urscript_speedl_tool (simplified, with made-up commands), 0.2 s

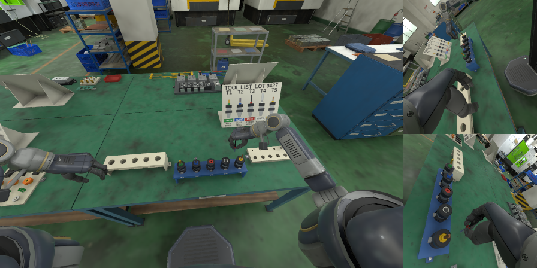R 177 565 391, 1 100 1, -92 0 38, 2, tips 16 40 123, 24 58 125, 5 57 124, -10 41 57, -22 40 51. L -399 487 196, 0 100 0, -94 0 -34, 40, tips 15 -19 124, 24 -74 125, 7 -74 125, -10 -40 66, -21 -39 60. Base. Camera 743, 0 77 64, 100 0 0

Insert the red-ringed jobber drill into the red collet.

right: speedl(in_tool([0.174, 0.152, -0.099, -0.01, 0.03, -0.85]), a=5)
right: rq_move(255)
right: set_thumb([0.000, 0.000, 0.000])
right: set_index([0.000, 0.000, 0.000])
right: set_middle([0.000, 0.000, 0.000])
right: set_ring([0.000, 0.000, 0.000])
right: set_little([-0.001, 0.005, -0.003])
left: speedl(in_tool([0.000, 0.000, 0.000, 0.00, 0.00, 0.00]), a=5)
left: rq_move(148)
left: set_thumb([0.000, 0.000, 0.000])
left: set_index([0.000, 0.000, 0.000])
left: set_middle([0.000, 0.000, 0.000])
left: set_ring([0.000, 0.000, 0.000])
left: set_little([0.000, 0.000, 0.000])
set_base([0.000, 0.000, 0.00])
